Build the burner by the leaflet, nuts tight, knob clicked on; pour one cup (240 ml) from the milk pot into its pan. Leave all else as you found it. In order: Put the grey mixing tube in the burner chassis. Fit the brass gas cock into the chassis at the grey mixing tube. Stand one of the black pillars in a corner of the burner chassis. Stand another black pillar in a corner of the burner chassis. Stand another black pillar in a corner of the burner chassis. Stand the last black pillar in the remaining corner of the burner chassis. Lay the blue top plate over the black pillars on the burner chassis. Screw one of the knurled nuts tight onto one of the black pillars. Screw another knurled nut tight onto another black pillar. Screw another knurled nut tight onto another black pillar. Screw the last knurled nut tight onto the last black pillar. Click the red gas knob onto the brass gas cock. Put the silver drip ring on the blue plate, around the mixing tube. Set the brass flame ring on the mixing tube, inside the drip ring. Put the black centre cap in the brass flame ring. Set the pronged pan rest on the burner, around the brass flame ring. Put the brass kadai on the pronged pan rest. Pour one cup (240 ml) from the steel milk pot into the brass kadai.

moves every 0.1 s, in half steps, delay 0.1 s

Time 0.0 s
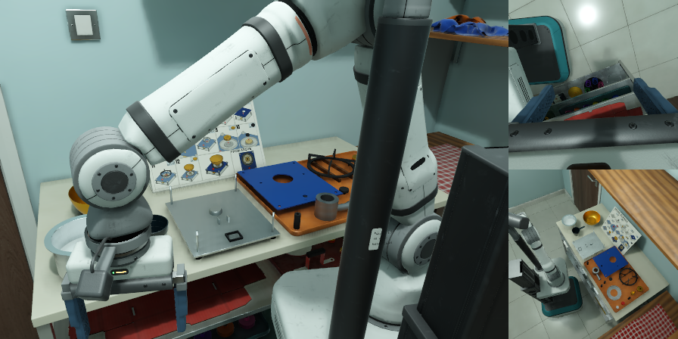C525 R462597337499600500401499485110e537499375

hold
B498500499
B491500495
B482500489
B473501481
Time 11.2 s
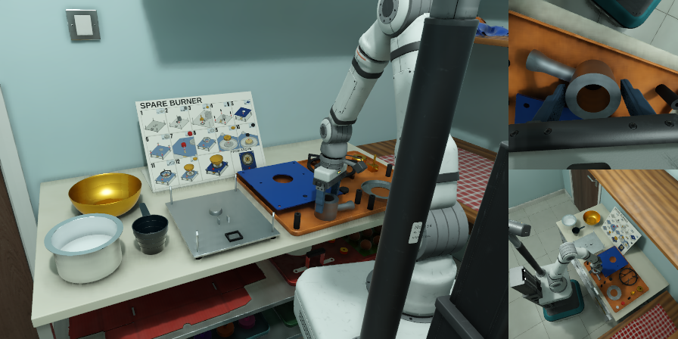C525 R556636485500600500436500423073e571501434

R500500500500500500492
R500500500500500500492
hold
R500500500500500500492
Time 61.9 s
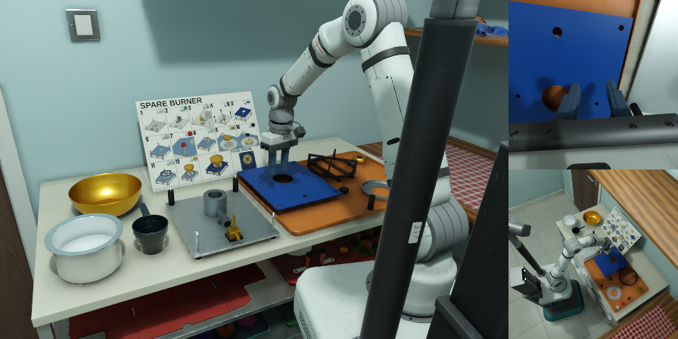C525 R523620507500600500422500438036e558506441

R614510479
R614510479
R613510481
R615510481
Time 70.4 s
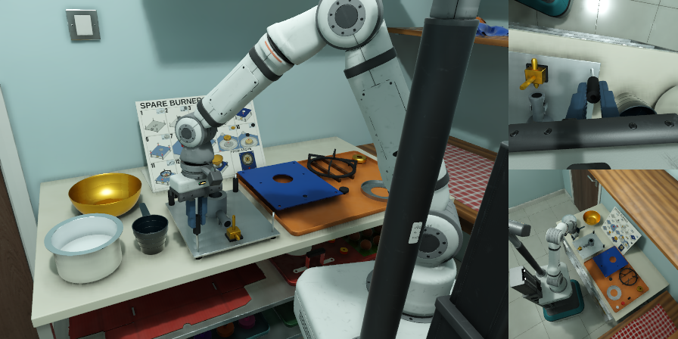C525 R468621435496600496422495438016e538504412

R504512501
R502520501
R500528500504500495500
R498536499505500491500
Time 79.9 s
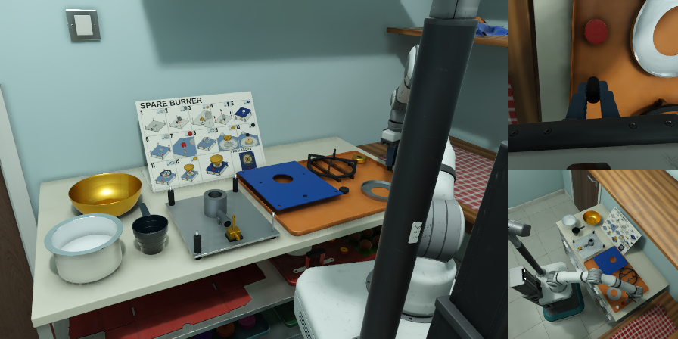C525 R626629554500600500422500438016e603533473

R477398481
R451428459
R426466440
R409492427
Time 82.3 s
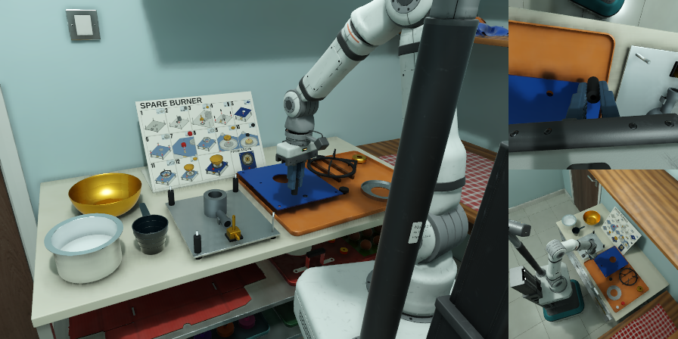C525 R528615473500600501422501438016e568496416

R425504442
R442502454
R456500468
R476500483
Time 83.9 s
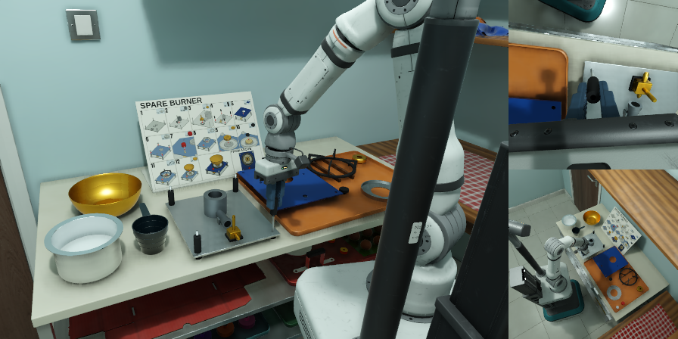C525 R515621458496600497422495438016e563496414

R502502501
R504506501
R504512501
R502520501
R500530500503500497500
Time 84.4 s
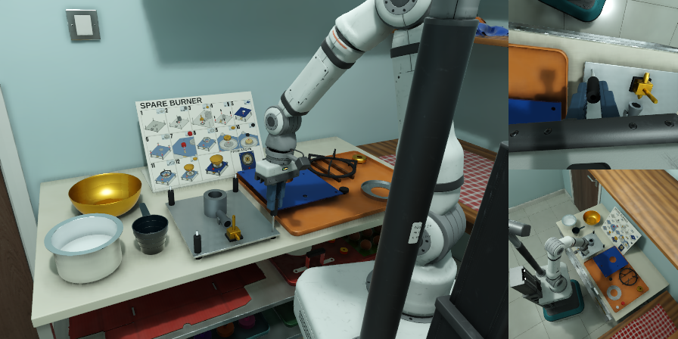C525 R515622458496600497422495438016e563496414

R498536499505500491500
R498542499507500492500
R498544499
R501538498
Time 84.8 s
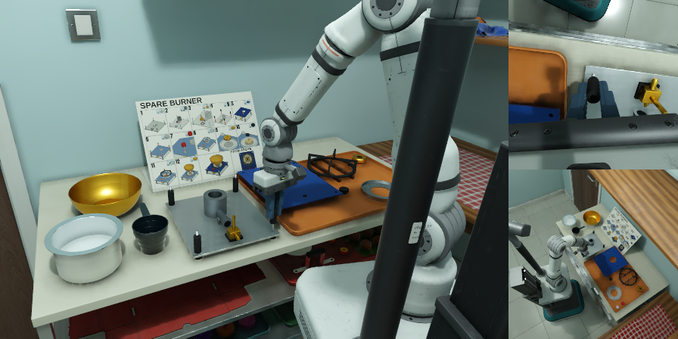C525 R515629458500600500422500438016e558498418

R500528500
R500516500
R500506500
hold
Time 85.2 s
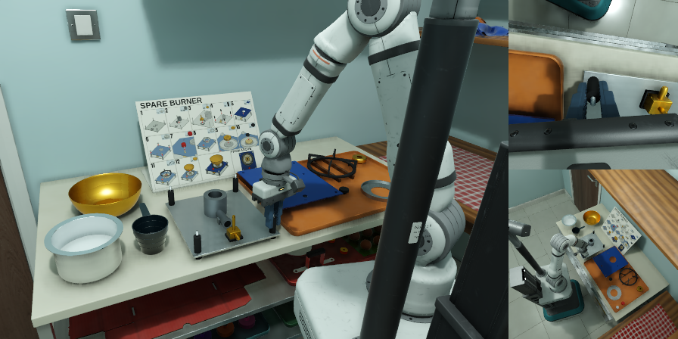C525 R515635458500600500422500438016e554500421

hold
R500502500498500499516
hold
hold
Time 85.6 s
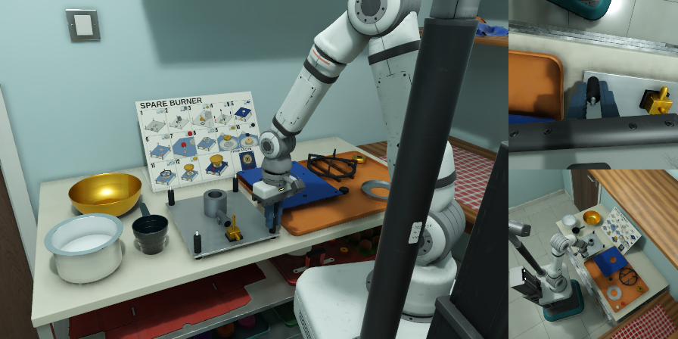C525 R515635458500600500422500438016e554500421

hold
hold
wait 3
R500484500
R500464500
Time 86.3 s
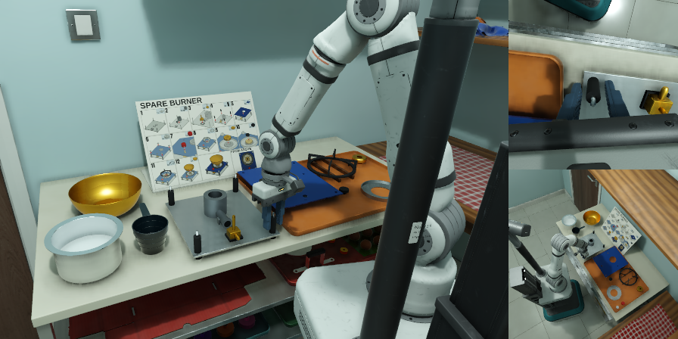C525 R515635458500600500422500438032e554500422

R501432503502498501500
R502414513500494500540
R502422541500482500540
R502448573500470500540
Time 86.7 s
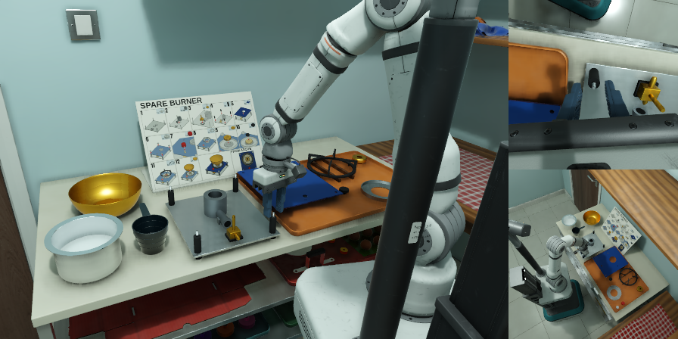C525 R515624458500600500423500436033e561497415

R503480592500462500540
R505498599500458500535
R506508598501458498500
R503510599501458498500
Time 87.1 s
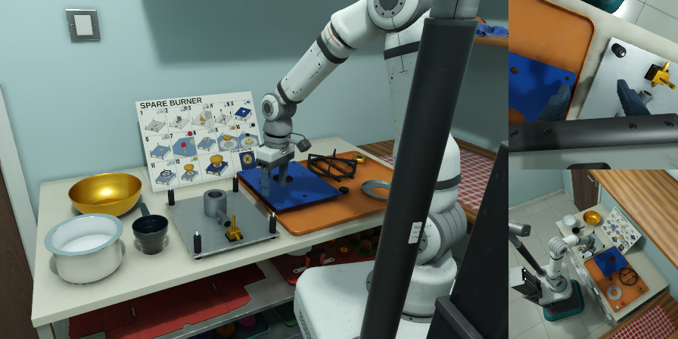C525 R516617475499600500440499420069e561498421

R504510597500458500500
R506510598500458500500
R506510598502458501500
R504512597502458501500
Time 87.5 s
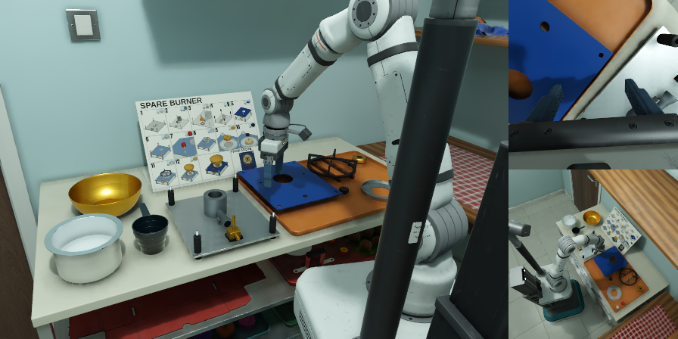C525 R517619495500600499466499406086e557504434

R504512597500458500500
R506512598500458500500
R503512599502460501500
R504512597502460501500
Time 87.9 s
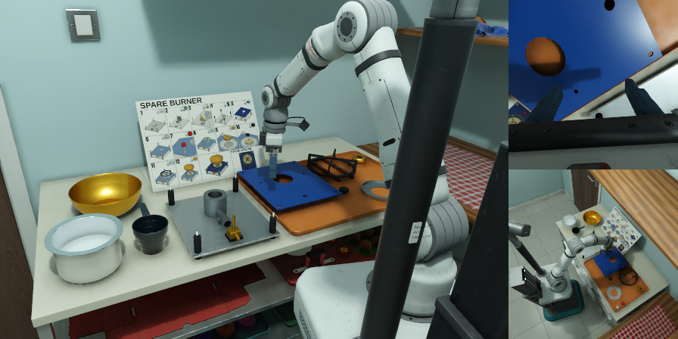C525 R517621515500600499495499400086e554511447

R504512597500458500500
R504512597500458500500
R505512593502460501500
R504510584502464501500
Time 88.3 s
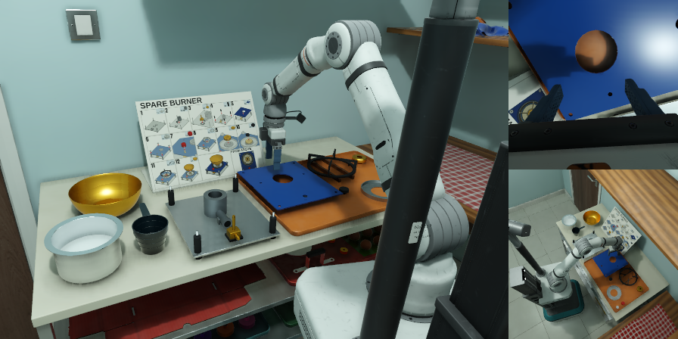C525 R518624535500600499524499403086e552522460

R504508565502472501500
R502506543500482500500
R502502520500492500500
hold
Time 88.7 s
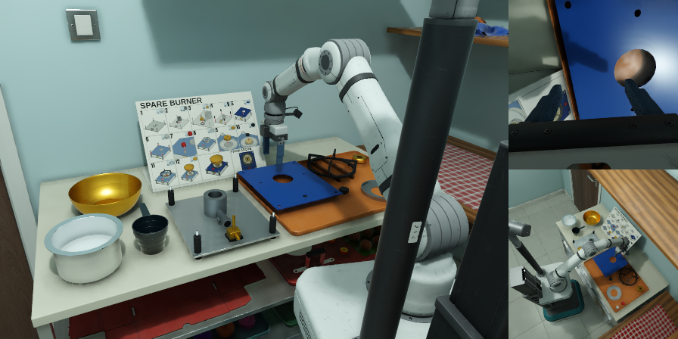C525 R519626548500600500544499410086e551531469

R500498500502500501500
hold
hold
R501510498
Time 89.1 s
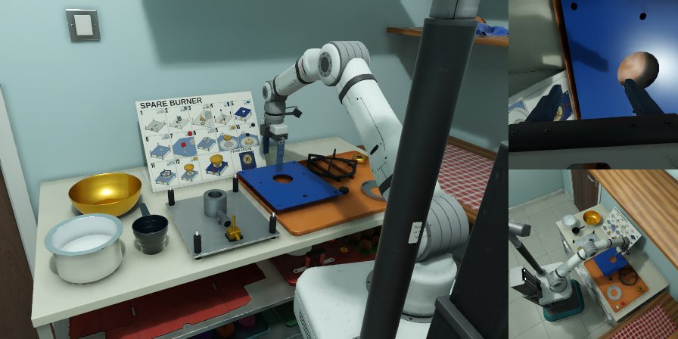C525 R519626549500600500545500411086e551532469

R501524496
R502544494
R503556492
R505548493
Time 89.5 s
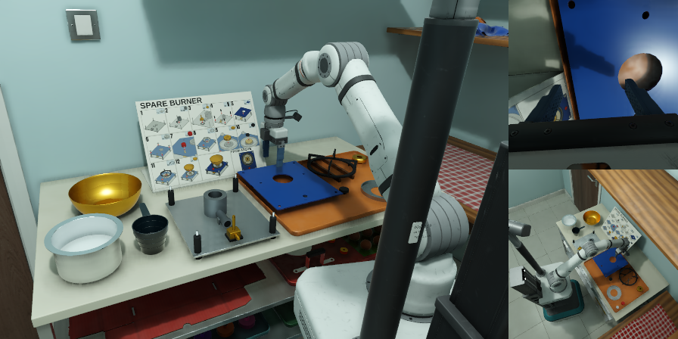C525 R519630549500600500545500410086e551533470

R504530495
R504514495
R501510496
R501506498
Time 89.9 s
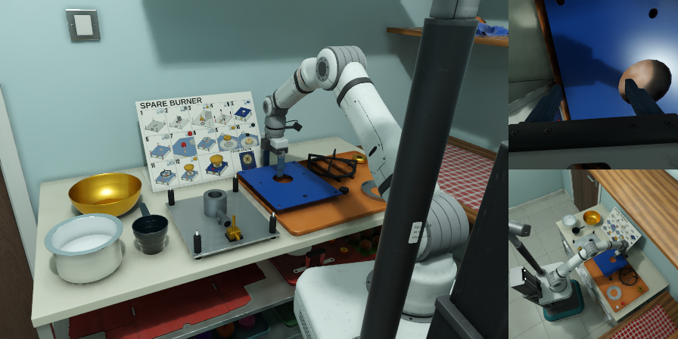C525 R520638547500600500545500410086e551535472

hold
hold
hold
R500500500500500500460
R500500500500500500460
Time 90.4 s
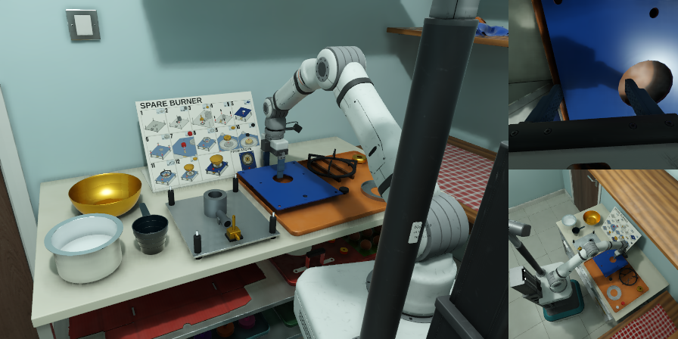C525 R520638547500600500545500410086e551535472

R500500500500500500460
R501500498500500500460
R501500496500500500490
R501500498500500500490
R501500498500500500490
hold
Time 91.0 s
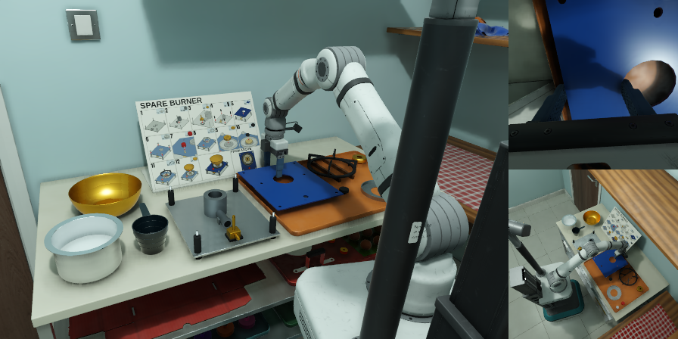C525 R520638547500600500545500410074e551535472

hold
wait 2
R500484500
R500464500
R499428497
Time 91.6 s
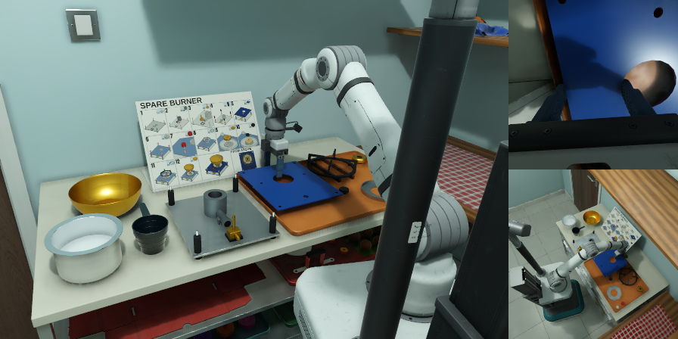C525 R520638548499600502545502410074e551535471

R494400492494500498500
R474404472
R448428450
R426464427
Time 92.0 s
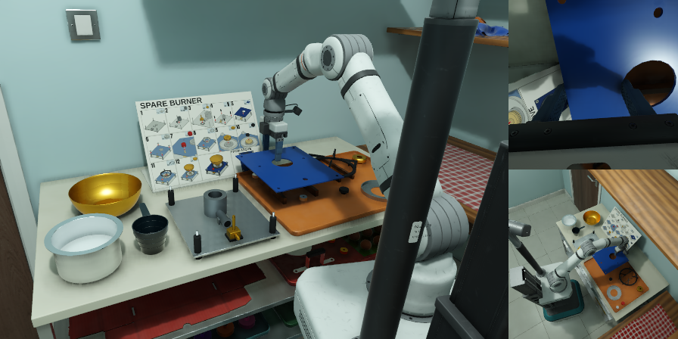C525 R517621544499600501544501410074e552528466

R416488419
R415504417
R413504416
R414502414494500498500
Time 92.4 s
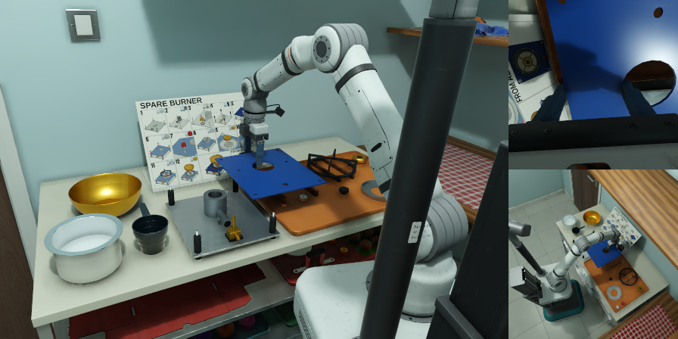C525 R500619529499600502544502410074e545522457

R413504416
R415506417
R417504417
R418502420497500497500
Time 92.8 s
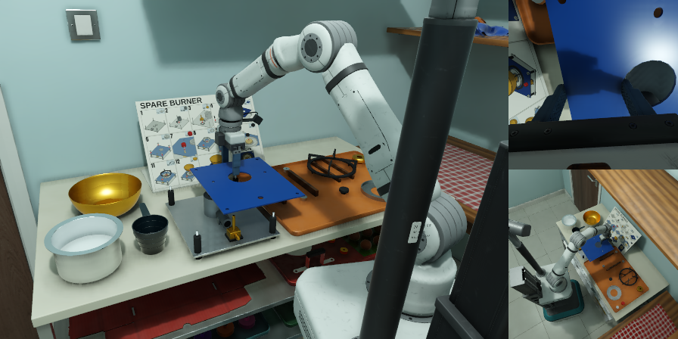C525 R482621512499600501544501410074e537520449

R424502426
R444502444
R465500462
R485498482
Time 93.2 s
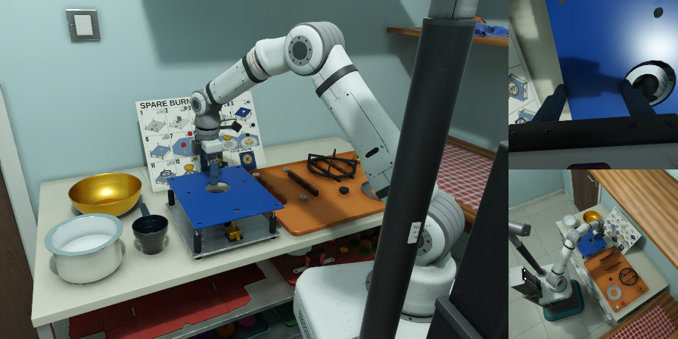C525 R468622499500600502543502410074e530521443

hold
hold
R503494499494500498500
hold
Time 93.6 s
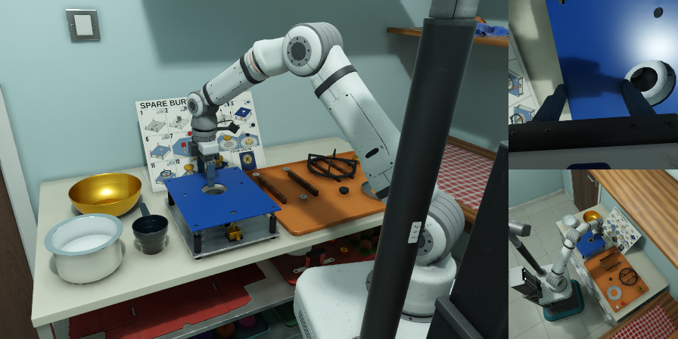C525 R467623497500600501544501410074e529521442

R503496499494500498500
hold
hold
R501492498498500499500
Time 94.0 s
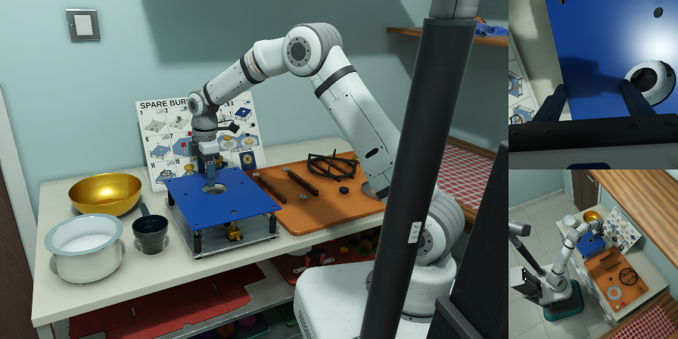C525 R467623498500600501544501410074e529521442

R501490498502500501500
R503494499504500501500
R503502497504500501500
R503504497504500501500
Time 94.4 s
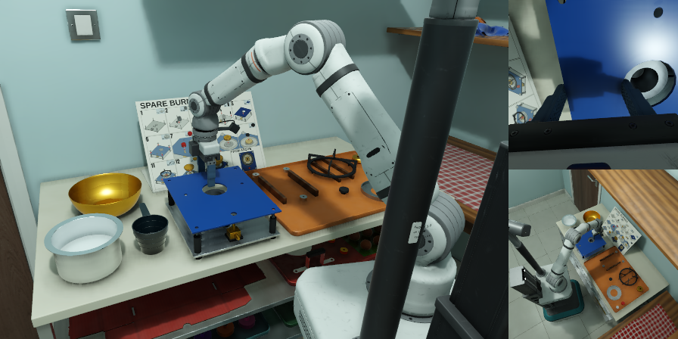C525 R467622498498600505543505410074e530520441

R504504495504500501500
R505500493
R506498489
hold
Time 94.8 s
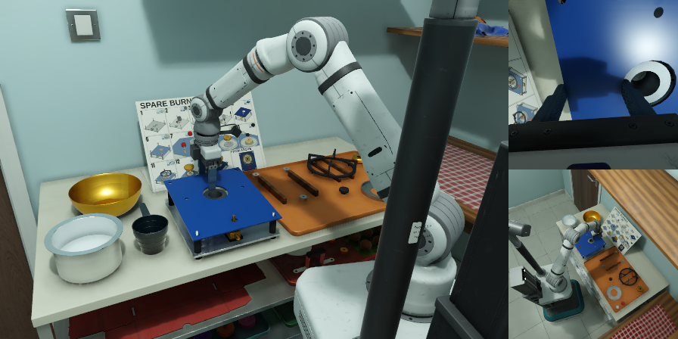C525 R467624497496600509543510410074e530519439

hold
R503498492491500497509
R503500492486500493500
R505502491476500489500
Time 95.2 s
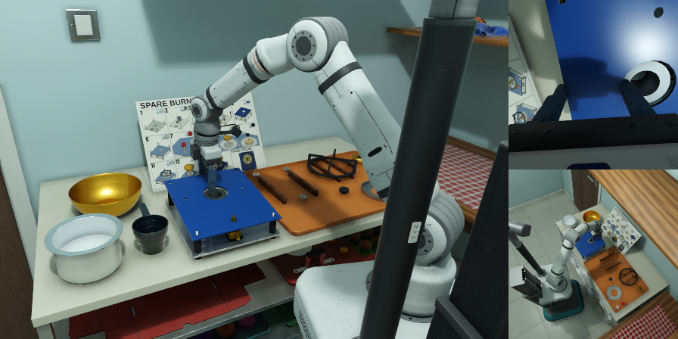C525 R467624497496600508543509410074e531518439

R505510493475500487500
R505512493471500486500
R504506495467500484500
R501510496467500484500
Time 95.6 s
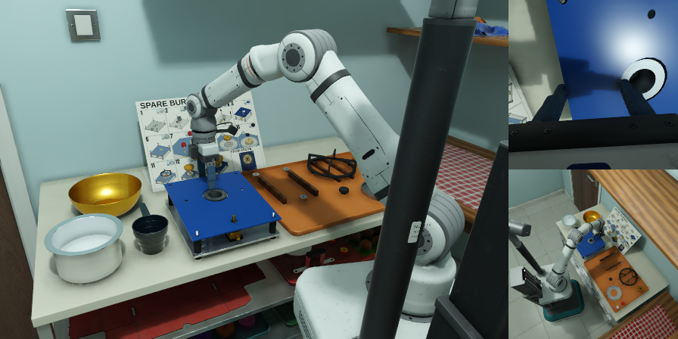C525 R467625497504599491543490410074e527525445

R501514498469500485500
R501510498480500491500
hold
hold
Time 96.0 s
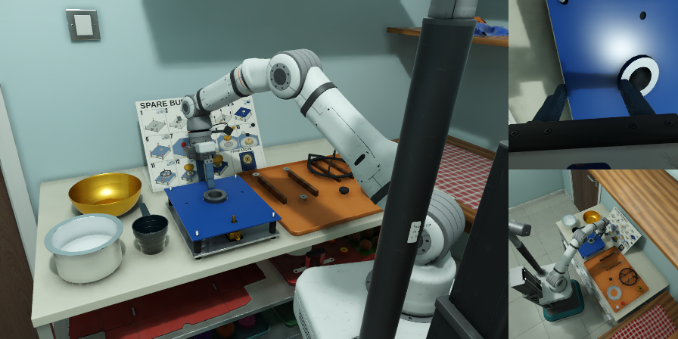C525 R467627497512596474541471414074e522535453

R500500500500500500507
R499500504
hold
hold
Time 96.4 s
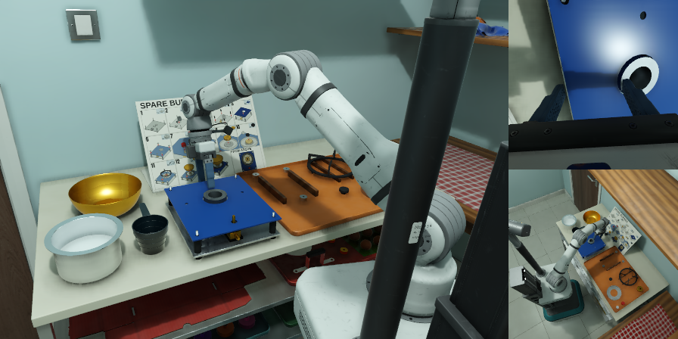C525 R467627497512596474541471414081e522536453

hold
R500498500
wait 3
R500486500
R503470503500498500500
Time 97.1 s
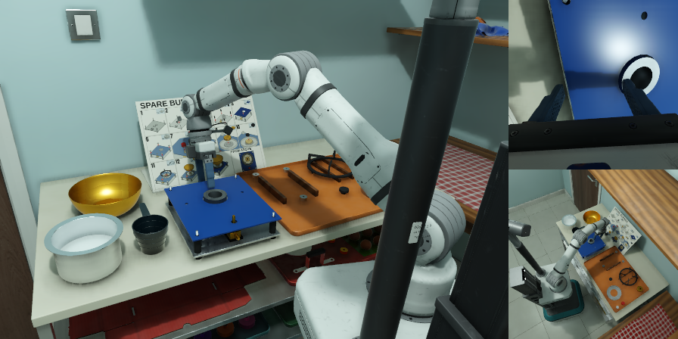C525 R467627498512596474541471414081e522536453

R519448517502492501500
R539442535504486501460
R561458556507480505460
R577486570509474505460
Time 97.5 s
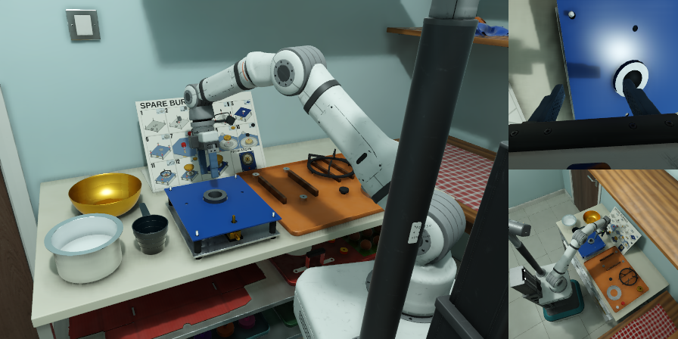C525 R470618501513596476546472416081e525533453

R586504580509470505464
R586506581509468505500
R586508580508468507500
R584508579508468507500
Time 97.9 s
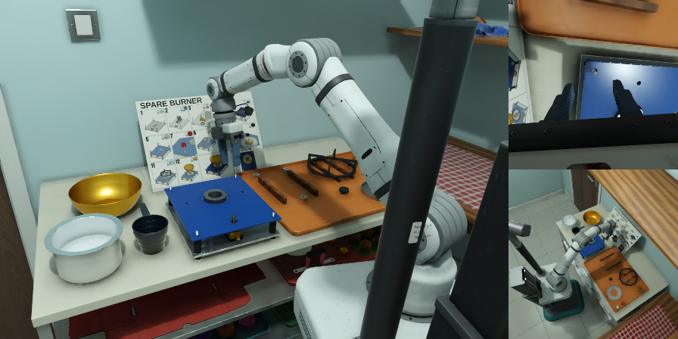C525 R487617516513598484563479425048e533530457

R586512580508468507500
R584514579507468509500
R584516579507468509500
R583518578507470509500
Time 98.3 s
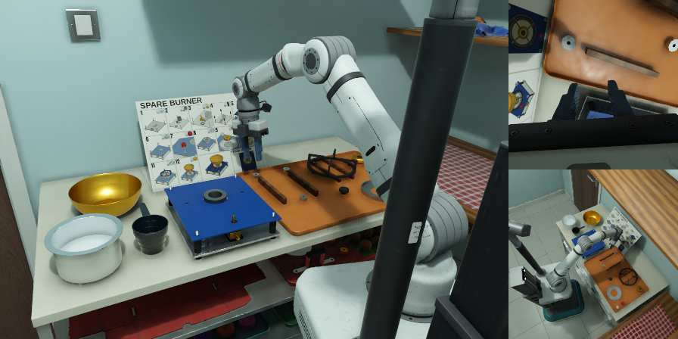C525 R504620532510599492579487440039e542529462

R581518578506470508500
R581518576505468510500
R580518573505470510500
R572516566506472508500
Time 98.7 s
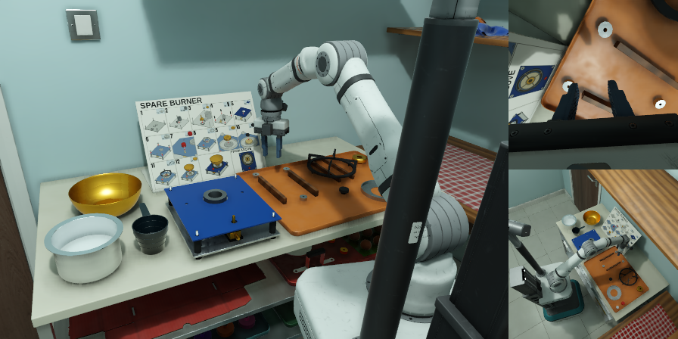C525 R520623548505600497591494459039e551532469

R552512550502480505500
R533508533502486505500
R516504514
R507500505
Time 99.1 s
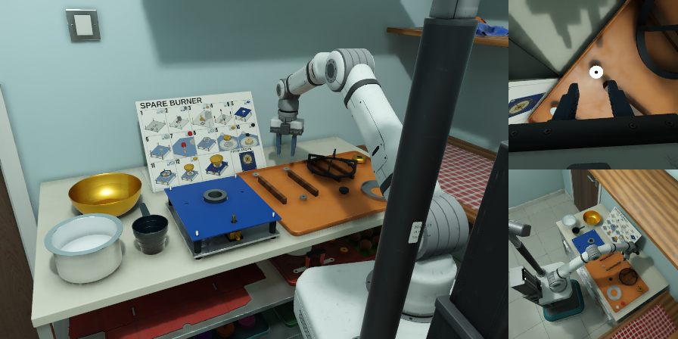C525 R532626559500600500596499473039e557537475

hold
hold
hold
R499508497
R499520497
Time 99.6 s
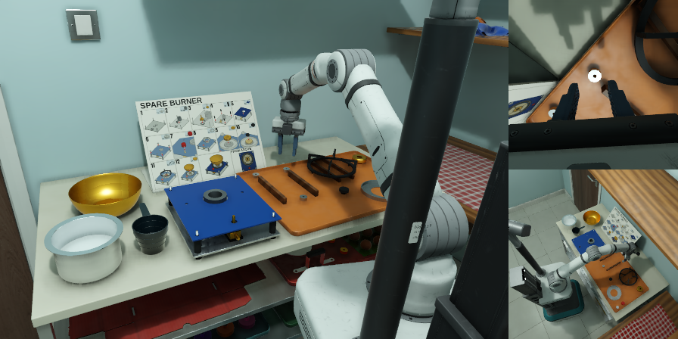C525 R533626560500600500596500474039e558537475

R502542494
R502556494
R502558494
R501550496
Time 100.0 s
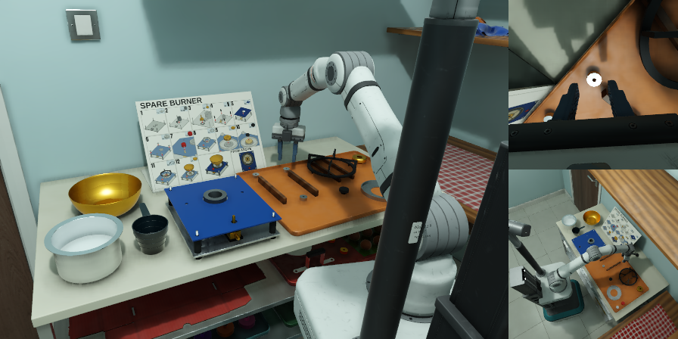C525 R533633559500600500596500473039e557539477

R501536498
R501524498
R500512500
hold
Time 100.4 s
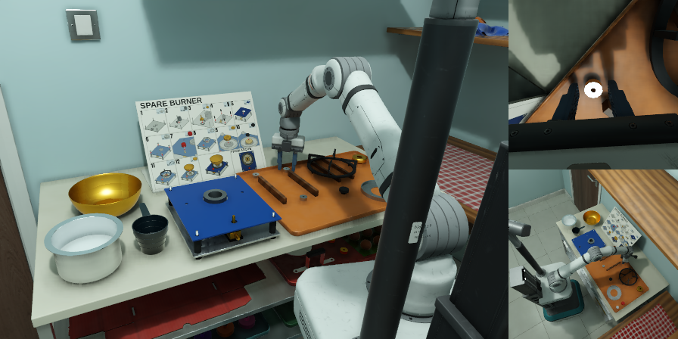C525 R533642558500600500596500473039e557542479

hold
hold
R500500500500500500492
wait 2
R500498500500500500492
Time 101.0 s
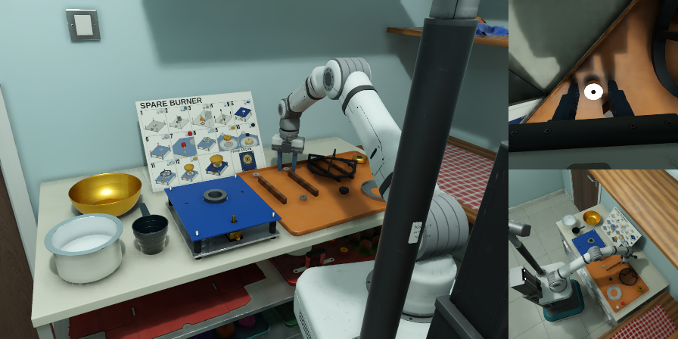C525 R533642559500600500596500473035e557542479

R501498498500500500492
R500498500500500500492
R500500500500500500492
hold
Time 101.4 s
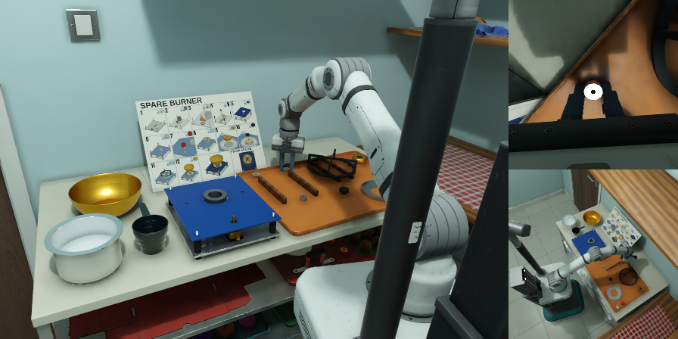C525 R533642559500600500596500473024e557542479

R501500498500500500492
hold
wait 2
R500484500
R500466500
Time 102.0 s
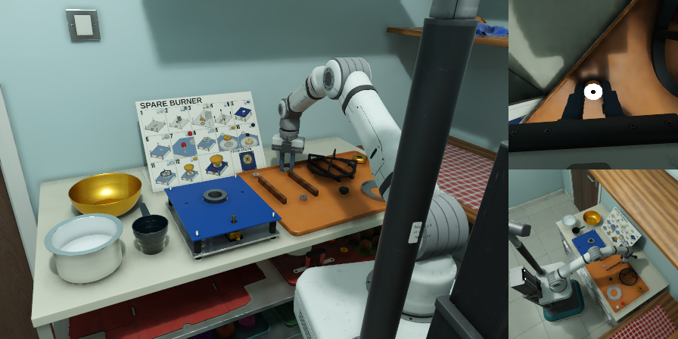C525 R533642558500600500596500473023e557542479

R499432502
R499410497
R491394490500496500500
R478400473500490500500
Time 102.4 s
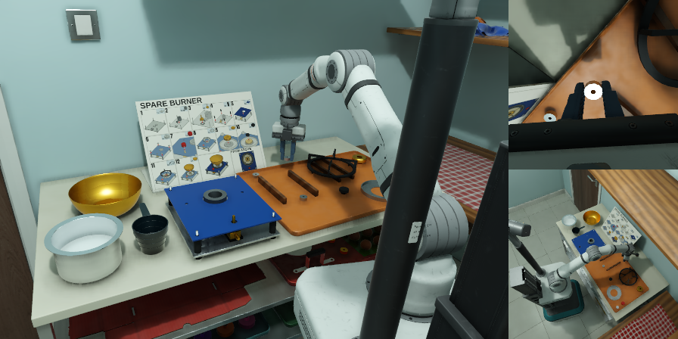C525 R533628558500600500596500474023e558537476

R455434448500478500500
R436472424498470499500
R426500410498466499500
R424508409500464500500
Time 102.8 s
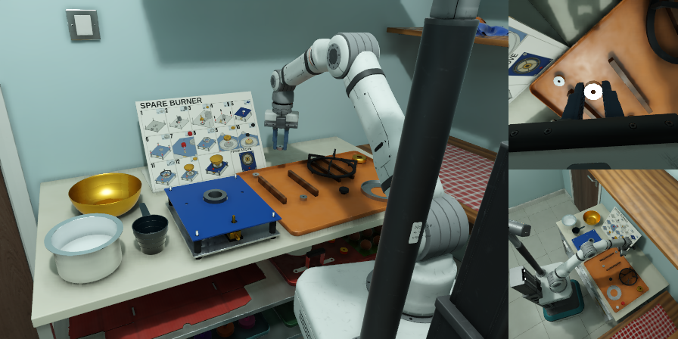C525 R523617547500600500599500489023e555527467

R424508409500464500500
R424508409500464500500
R424510409497464501500
R426510410497464501500
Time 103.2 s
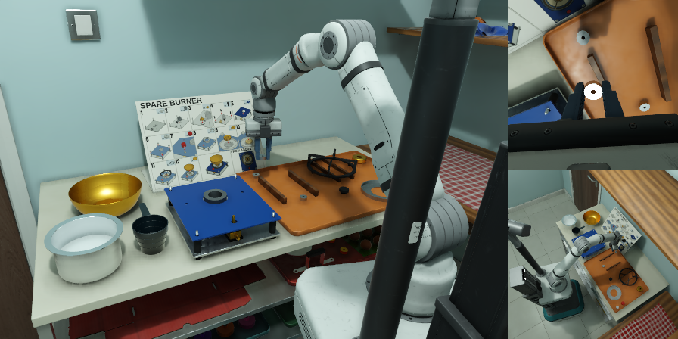C525 R508619528501600500599499515023e549520456

R426508414499466502500
R433508421500470500500
R450504438500478500500
R468504459500484500500
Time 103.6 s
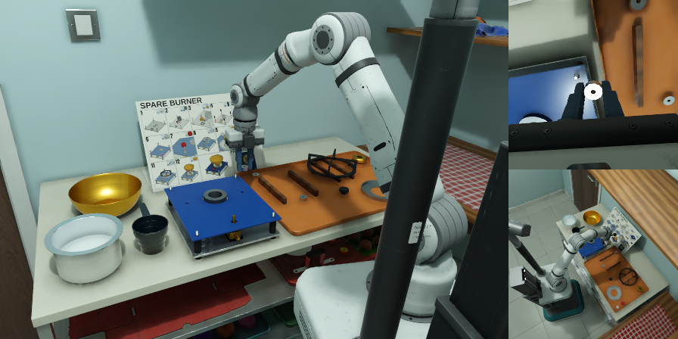C525 R493621511501600500593499537023e543516448

R485500482
R496500494
hold
hold
R495502513
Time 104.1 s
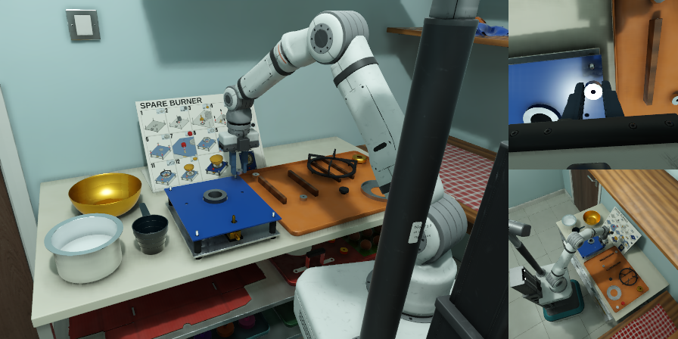C525 R490621508500600500591500541023e541516445

R489506524
R487510531
R488510528
R495512515
